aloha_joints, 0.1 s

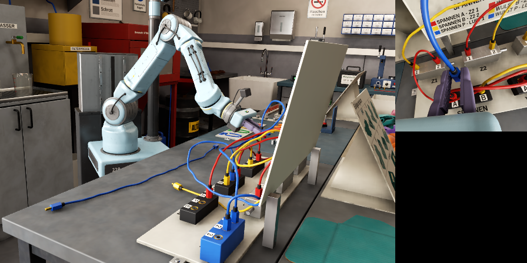R joints -44 33 -28 110 -19 -37 -136, 648 277 142, 80 45 -40, 50 -87 0, 15. Torso joints 457. Camera 1506 -349 393, -87 43 -24, 43 90 4
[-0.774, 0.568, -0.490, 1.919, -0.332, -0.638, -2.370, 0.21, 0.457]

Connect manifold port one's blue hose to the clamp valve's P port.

[-0.778, 0.665, -0.502, 1.967, -0.197, -0.791, -2.388, 0.01, 0.457]
